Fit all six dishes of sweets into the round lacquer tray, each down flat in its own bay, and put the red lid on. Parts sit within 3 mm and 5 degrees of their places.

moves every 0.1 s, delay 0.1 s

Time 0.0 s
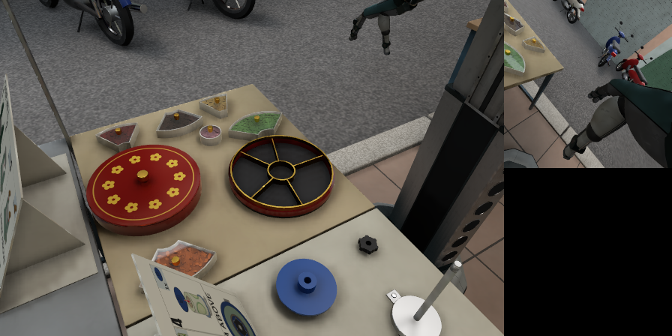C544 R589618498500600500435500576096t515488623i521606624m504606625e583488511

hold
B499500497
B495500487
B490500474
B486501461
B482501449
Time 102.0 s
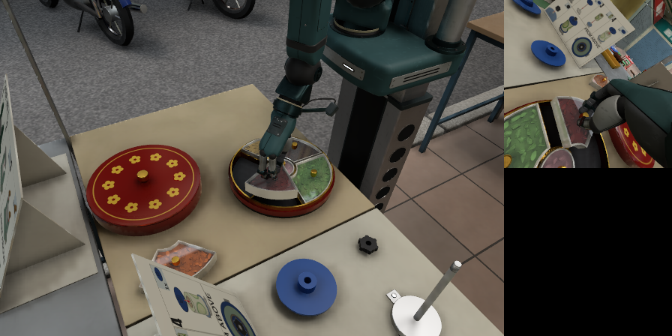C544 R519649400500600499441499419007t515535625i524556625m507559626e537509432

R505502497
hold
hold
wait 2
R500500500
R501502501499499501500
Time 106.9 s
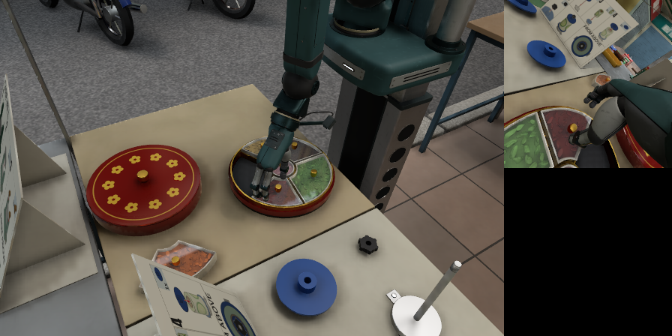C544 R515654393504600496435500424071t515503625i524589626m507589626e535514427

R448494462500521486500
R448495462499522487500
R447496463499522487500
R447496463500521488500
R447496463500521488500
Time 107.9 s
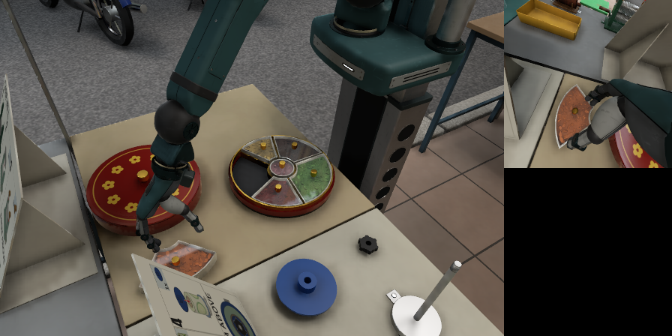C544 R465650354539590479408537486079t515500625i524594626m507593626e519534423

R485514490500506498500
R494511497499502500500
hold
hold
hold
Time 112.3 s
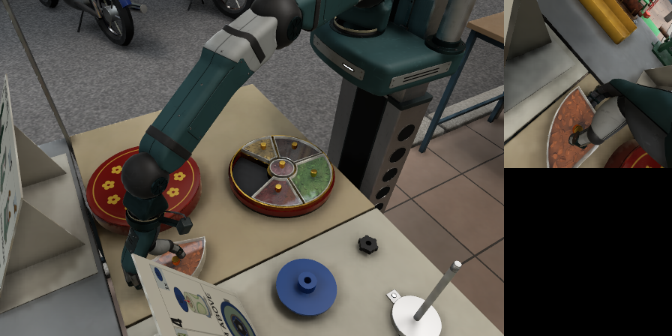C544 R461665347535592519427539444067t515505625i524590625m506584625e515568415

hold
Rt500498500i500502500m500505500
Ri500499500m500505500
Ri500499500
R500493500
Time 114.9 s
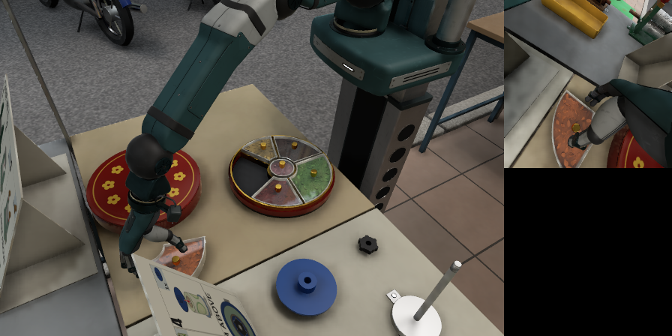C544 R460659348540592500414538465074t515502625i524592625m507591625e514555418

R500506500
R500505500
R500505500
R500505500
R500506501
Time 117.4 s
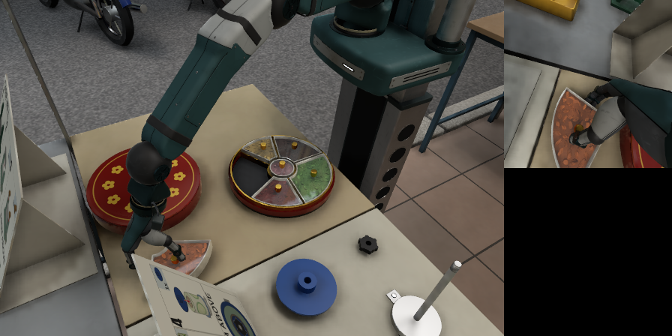C544 R459665351547587483412547496063t515506625i524584626m507585625e513559418

R500497511504535489500
R503498511505535489500
R505498511507535489500
R508499509509534490500
R510500507510534491500
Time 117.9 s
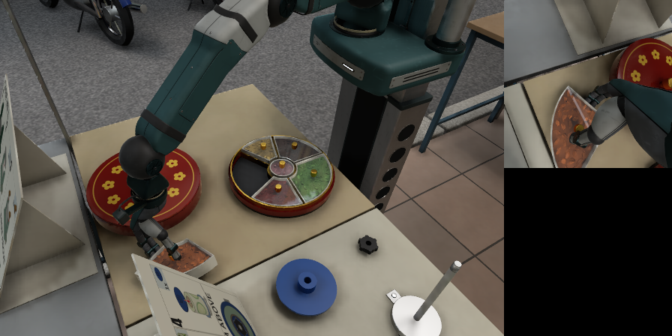C544 R460664355544580459437560550062t515507625i524584626m507584626e512559419

R511501505511535493500
R512502503511535495500
R511502501511535497500
R511503500511535499500
R510503499511534500500
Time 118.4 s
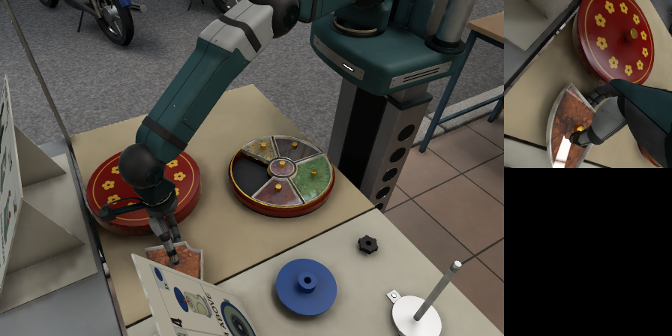C544 R465664357524584452487552584061t515507625i524584625m507583625e513564417

R510503498510533502500
R507502497508528503500
R505502498506521503500
R502502499503513502500t501503500i500498500m500499500
Rt500501500i500501500m500500501
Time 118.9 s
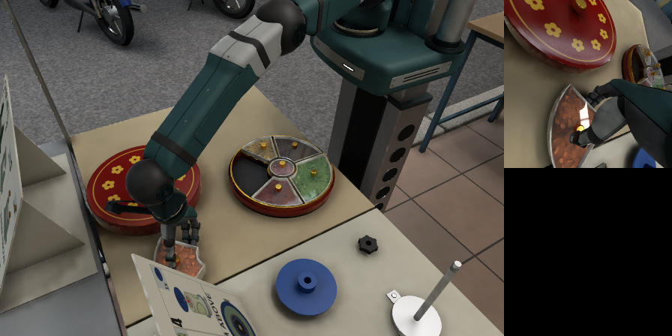C544 R468665356498592460531538587061t515507625i524584625m507583625e517571414

Rt500498500i500503500m500502500
Rt500496500i500505500m500504500
Rt500496500m500504499
Ri500503500m500503500
R500500500500500500500t500501500i500502500m500504500
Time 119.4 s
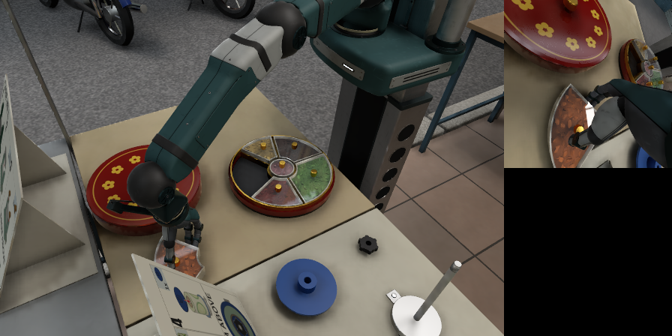C544 R468666356495592461535538586069t515503624i524588626m507587625e517571413

R500500500t500501500i500502500
R500494500
R500482500
R499473500497493500500t500512500i500489500m499488500
R498472500492482501500
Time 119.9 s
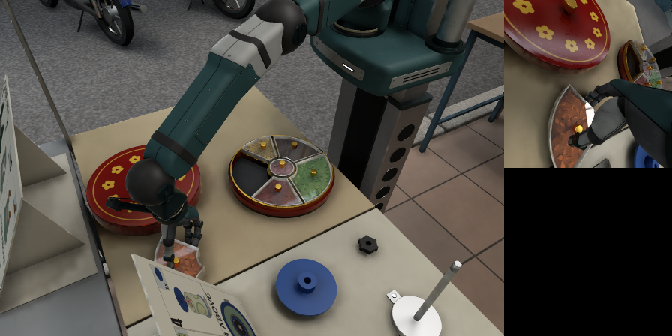C544 R468663356495592461535538586073t515503624i524591626m507590625e517568413

R497480500488472501500t500511500i500489500m500488500
R497490500487466503500t500510500i500488500m500488500
R497499499487464504500t500509500i500488500m500488500
R497502498488462506500t500509500i500492500m500494500
R497502498489461508500t500508500i500494500m500495500
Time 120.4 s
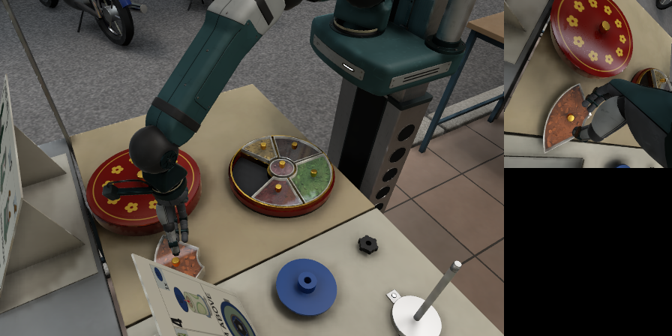C544 R468655355514583447492555583038t515519625i524573626m506572626e517550417

R496501497490461509500t500502499i499497499m500497499
R497502497492462510500t500503500i500498500m500498500
R497502496493462512500t500502499i500498499m500498499
R498502496494462513500t501507499i500497499m500497499
R498501496495462515500t500501500i500499500m500499500
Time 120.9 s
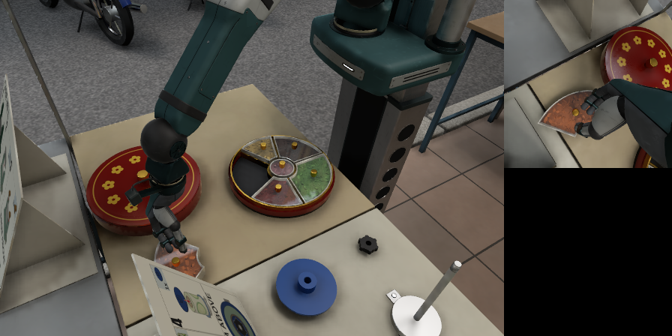C544 R467656354538579452435559548026t515526624i524567625m506567625e517544420

R499501496497462516500t500503500i500498500m500498500
R499501496498463517500t500498501i500502501m500502501
R500501495499464518500
R501501495500464519500
R501501495501464520500t500499500
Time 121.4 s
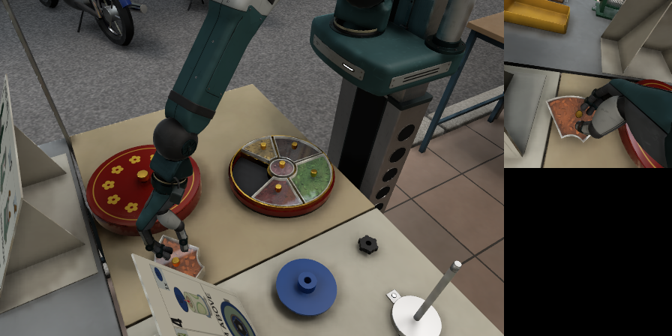C544 R466657353539589475408537490023t515528624i524566625m506566625e517541420

R502501495502465521500
R502501496503467521500
R503502496504469521500
R503503497504475518500
R502503498503482513500
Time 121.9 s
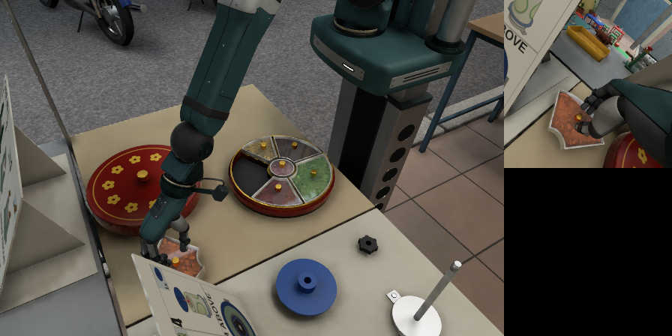C544 R466657351513599496423507437025t515527624i524567625m506567625e519539420

R501502499502489508500
hold
R501501500500499501500
hold
hold
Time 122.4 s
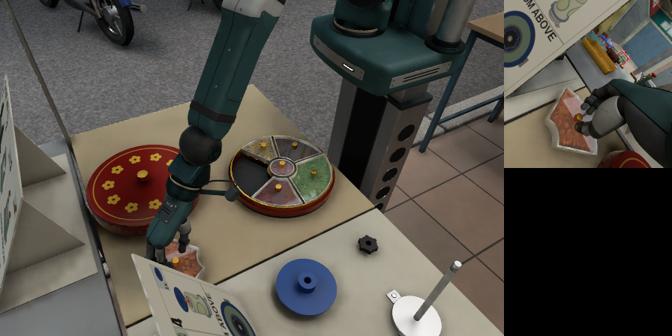C544 R466658351499600500435500424025t515527624i524567625m506567625e520539419

hold
R500501499
R500502499
R500504499
R500504499
R500504499
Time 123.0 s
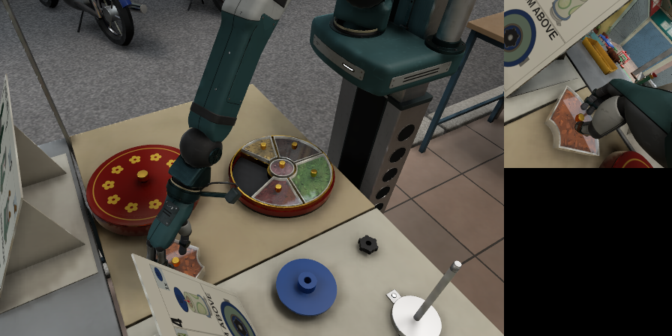C544 R466660350500600500435500424025t515527624i524567625m506567625e520540419

R500503498500500500500
R500503499
R500503499
R500504500t500505500i500495500m500495500
R500504500
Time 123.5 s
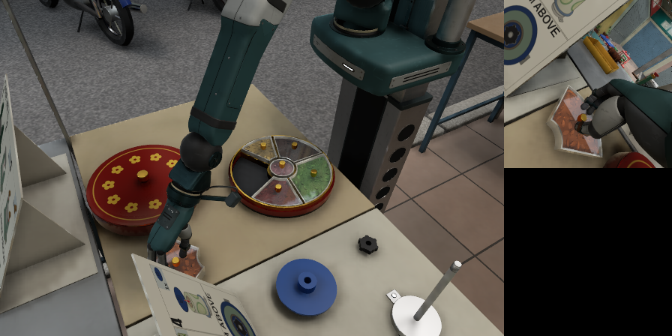C544 R466661350500600500435500424025t515527624i524567625m506567625e519542418

R500503501t500505500i500494500m500495500
Rt500505500i500494500m500494500
Ri500494500m500495500
R500500500t500499500i500494500m500494500
Ri500494500m500497500
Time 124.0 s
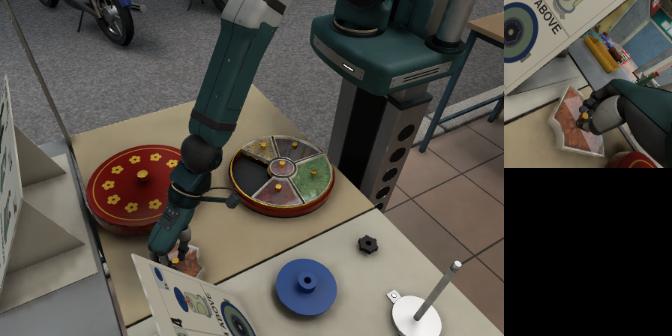C544 R466662350500600500435500424010t515533625i524558626m506559626e519543418

Rt500505499i499498499m500498499
Rt501512497i499498498m500497498
Rt501517495i499497497m500495497
Rt501513496i499496498m500496497
Ri499494498m499494497
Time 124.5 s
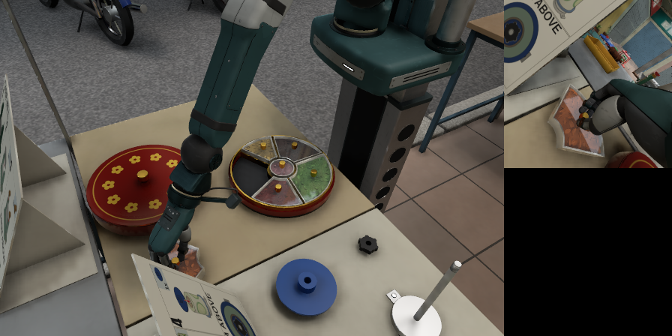C544 R466663350500600500435500424007t516535624i524557625m507558626e519543418

hold
R500498500
R500493500t501512496e500494500
R500486500e500487500
R500480500m500493497e500480500
R500475500t501512496i498494498e500476500
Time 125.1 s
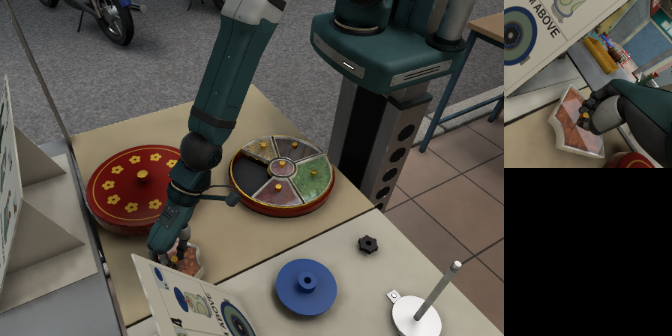C544 R466660350500600500435500424007t516535624i524556625m506558625e519540418

R500470500e501472501
R500472500e501473501
R500476501e500476500
R500476500e500477500
R500478500e500478500
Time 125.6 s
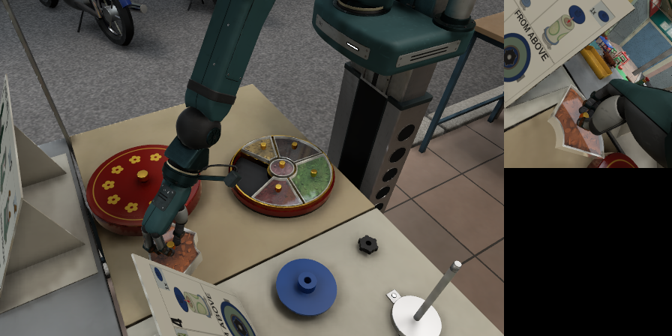C544 R466647350500600500435500424007t516535624i524556625m506558625e519527418

R500477500e500477500
R500476500e500476500
R500475500e500475500
R500475500e500476500
R500477500e500477500
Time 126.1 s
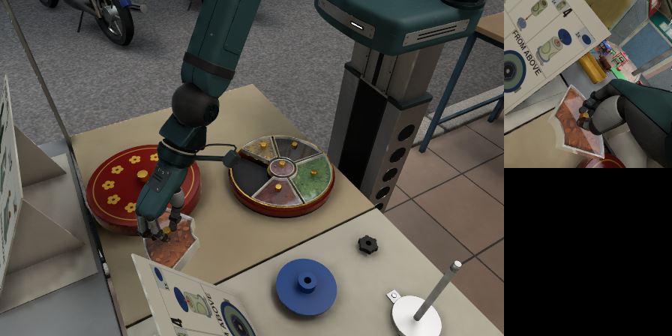C544 R466635350500600500435500424007t516535624i524556625m506558625e520515418

R500478500e500478500
R500481501e499480499
R500486501e499485499
R500493501
hold
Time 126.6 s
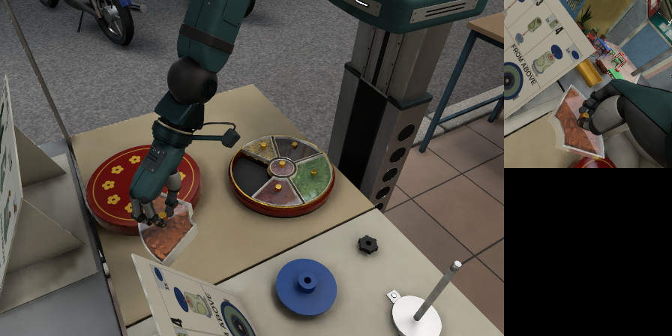C544 R466625350500600500435500424007t516535624i524556625m506558625e519505418

hold
hold
hold
R506502510
R512506521500501500500
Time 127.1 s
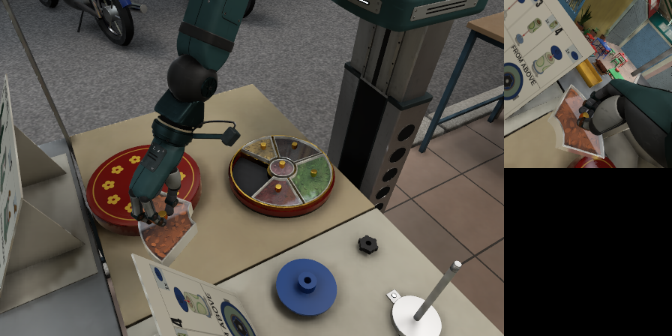C544 R466625350500600500435500424007t516535624i524556625m506558625e519505418

R519511534500502500500
R524514543500502500500
R528517548500503500500t500512496
R528517549500503500500
R528518550500503500500
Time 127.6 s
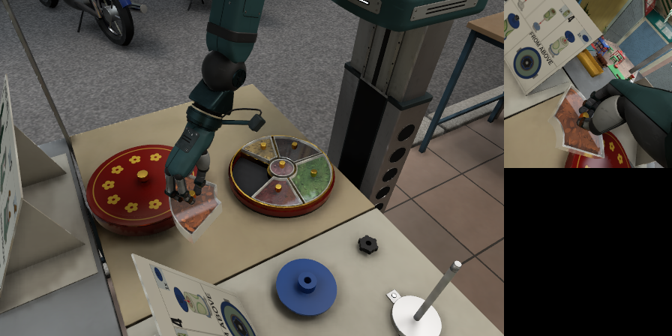C544 R478631369500600499432499426007t515535624i524556625m506558625e519499421

R527517550500503500500
R528517550500504499500
R528517550500504499500
R527518550500504500500
R527518549500504500500
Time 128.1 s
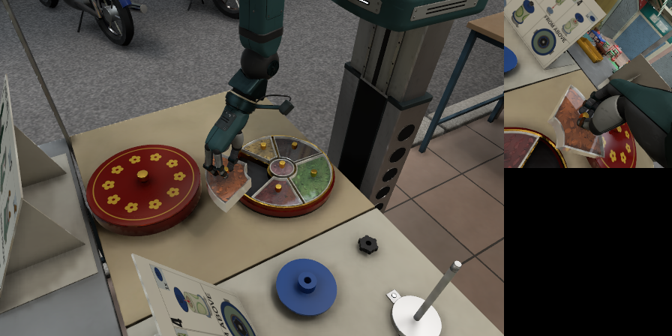C544 R492640395500600498428498431007t515535624i524556625m506558625e516500423

R525517546500504500500
R522516541500504500500
R516514530500504499500
R511512520
R505507509
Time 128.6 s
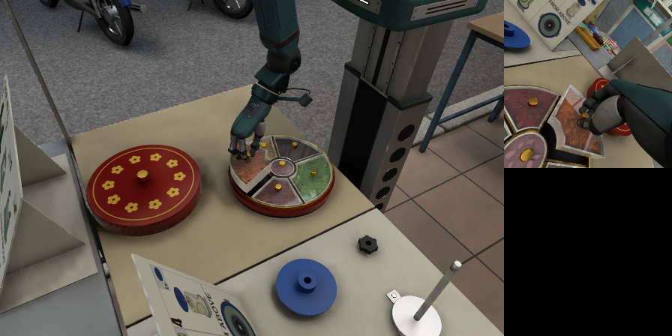C544 R503649414500600498423498436007t515535624i524556625m506558625e510509425

R501503504
R499500501500500500500
hold
hold
R500501500
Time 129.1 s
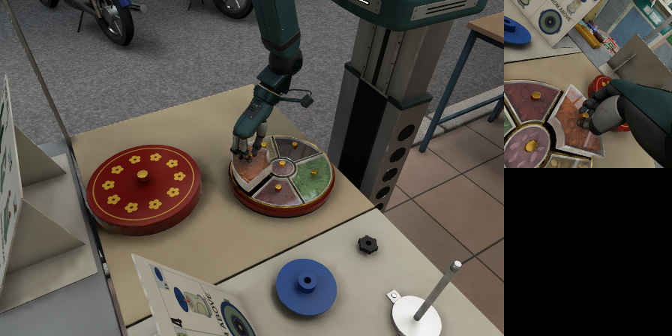C544 R504650416500600498423498436007t515535624i524556625m506558625e509512425

R501502500500499501500
R501503501
R501503501499499502500
R501504500499499502500
R501504500499499502500
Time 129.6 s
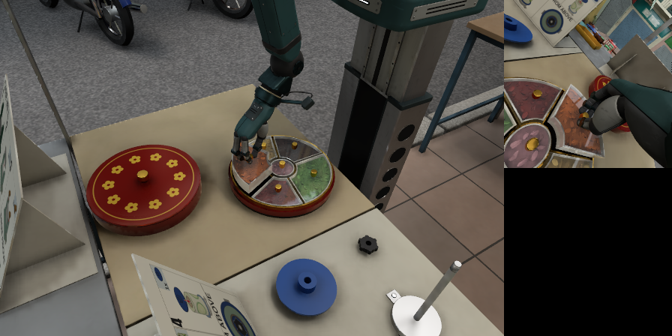C544 R504652416498600497424496436007t515535624i524556625m506558625e508514425

R501504500
R501503501
R500503501
R499503500
R499504500
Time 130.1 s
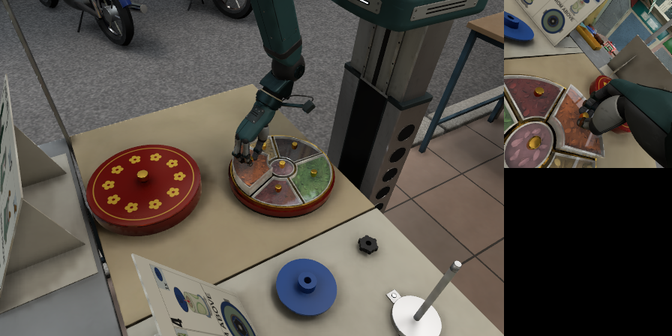C544 R504654416496600497424495435007t515535624i524556625m506558625e508517424

R499503500
R498503500
R499503500
R500504500
R501504500
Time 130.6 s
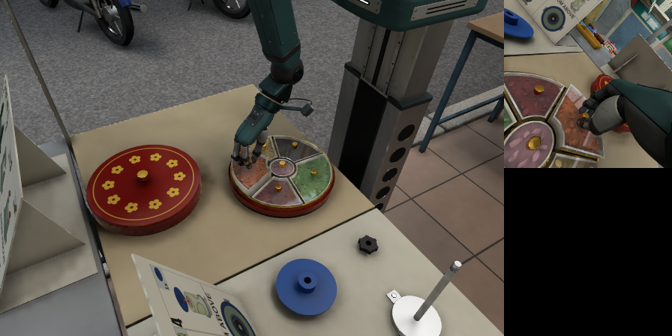C544 R504656416496600497424495435007t515535624i524556625m506558625e508519424

R501504501
R501505501
R500505500
R500505500
R500505500
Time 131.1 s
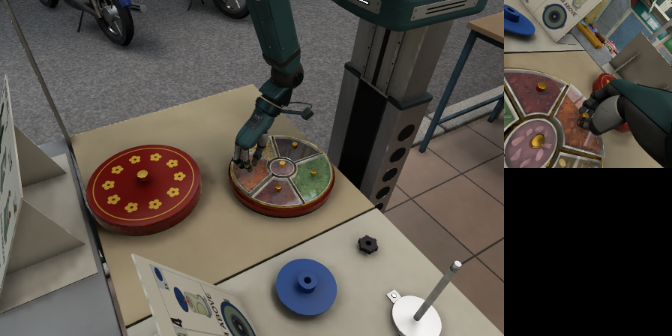C544 R504658416496600497424495435007t515535624i524556625m506558625e507522424

R500505500
R499503500
hold
R500499500
hold
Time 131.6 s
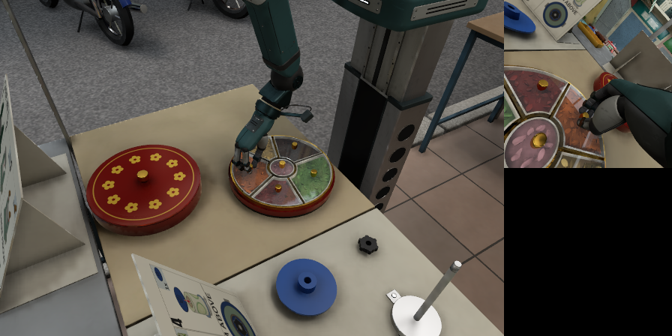C544 R504660416496600497424495435007t515535624i524556625m506558625e507524424

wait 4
R500500500t500506498i499497499m500496498
Rt500501500i500499500m500499500
Rt500498500i500502500m500502500
R500500501t500496500i500504500m500504500
Rt500495500i500505500m500505500
Ri500504500m500504500
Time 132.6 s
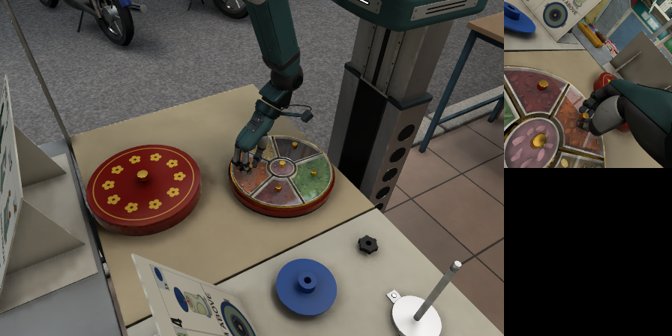C544 R504660416496600497424495435011t515533624i524558625m506560626e507524424

Rt500497500
Rt500498500
R499495500t500487500i500512500m500511500
R498484500t500483500i500513500m500512500
R490478499500501500500t500489500
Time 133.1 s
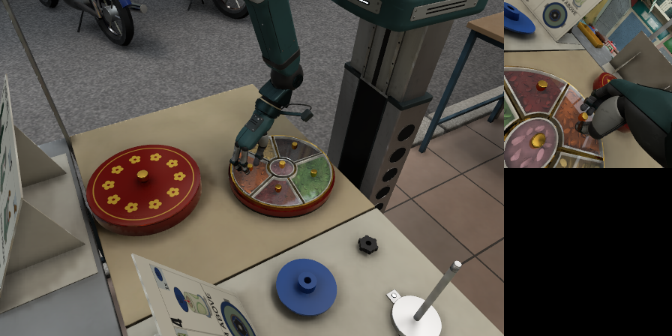C544 R504659416496600497424495435029t515524624i524567626m506569626e507523424

R475478496500504500500t500497500
R460484494501506499500t500502500
R450491493501507499500
R446496493501507499500
R444499493501507499500
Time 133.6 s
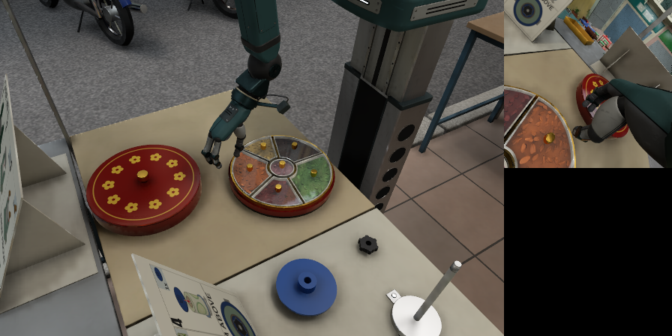C544 R487651414497600498419496442042t515518624i524575625m506576626e505511430

R443499492501506499500
R443499493501505500500
R443499493500505500500
R444500493500505500500
R447501494500504499500
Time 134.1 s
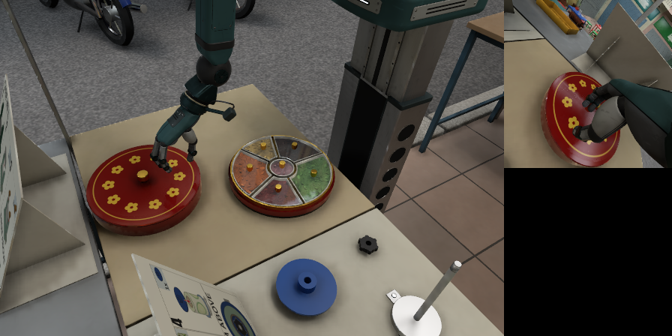C544 R458650409499600499413499450042t515518624i524575625m506576626e500512437

R451502495501503499500
R462505496500502500500
R476508497500502500500
R489509499
R496506500
